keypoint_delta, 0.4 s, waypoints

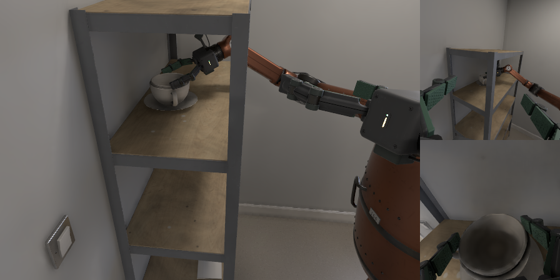R -150 397 1085, -88 38 -29, -31 -1 95, 130. L 172 181 467, -40 7 91, 90 20 38, 138. Camera 1718, 0 51 86, 100 0 0

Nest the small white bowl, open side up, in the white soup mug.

R500499500503501493498501507 L501500500
